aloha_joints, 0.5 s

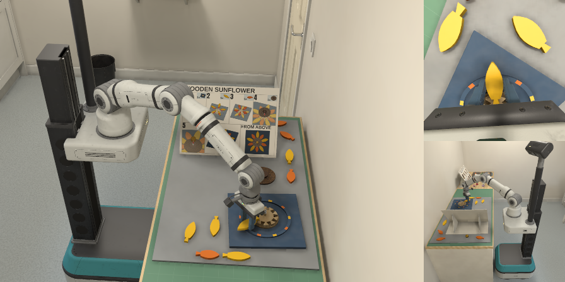R joints 37 63 58 0 58 103, 626 -433 49, 0 -1 -100, -63 77 -1, 34. Torso joints 518. Base. Camera 549 -1638 1339, -4 79 -61, 100 6 1
[0.652, 1.106, 1.013, -0.003, 1.014, 1.806, 0.31, 0.518, 0.000, 0.000, 0.000]

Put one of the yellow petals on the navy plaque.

[0.652, 1.124, 1.011, -0.003, 0.998, 1.806, 0.24, 0.518, 0.000, 0.000, 0.000]
